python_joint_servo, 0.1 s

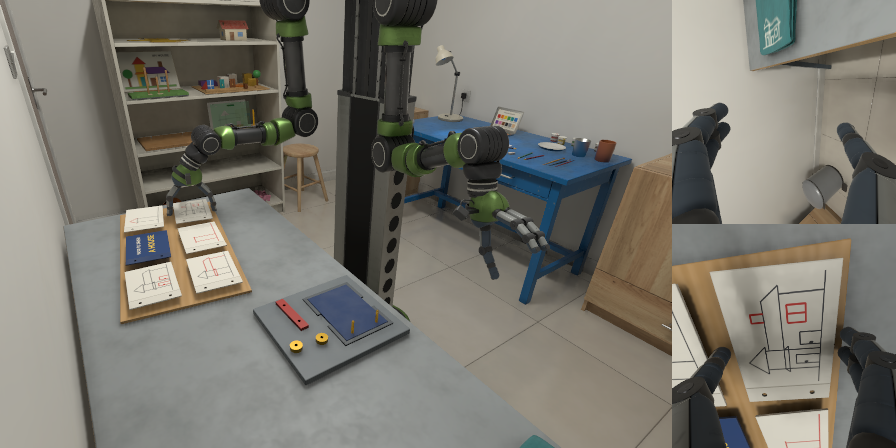R joints 9 -13 106 -11 -54 -163, 439 -296 35, 1 0 -100, -92 39 -1, 120, tips 0 -69 145, 12 68 147, -12 68 147. L joints 67 -4 119 0 -101 -1, 269 664 199, 33 74 -58, -24 -53 -81, 120, tips 0 69 146, 12 -68 147, -12 -68 147. Torso joints 689. Base. Camera 997 861 611, -65 -60 -46, -69 73 2
right.servo_j([0.162, -0.229, 1.856, -0.191, -0.946, -2.842])
right.gripper.move(0.120)
right.move_thumb(0.000, -0.069, 0.145)
right.move_index(0.012, 0.068, 0.147)
right.move_middle(-0.012, 0.068, 0.147)
left.servo_j([1.174, -0.061, 2.075, 0.002, -1.763, -0.020])
left.gripper.move(0.120)
left.move_thumb(0.000, 0.069, 0.146)
left.move_index(0.012, -0.068, 0.147)
left.move_middle(-0.012, -0.068, 0.147)
torso.move(0.689)
base.move(0.000, 0.000, 0.000)

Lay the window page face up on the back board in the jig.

right.servo_j([0.162, -0.230, 1.851, -0.192, -0.938, -2.840])
right.gripper.move(0.121)
right.move_thumb(0.000, -0.070, 0.145)
right.move_index(0.012, 0.068, 0.146)
right.move_middle(-0.012, 0.068, 0.146)
left.servo_j([1.174, -0.061, 2.075, 0.002, -1.762, -0.020])
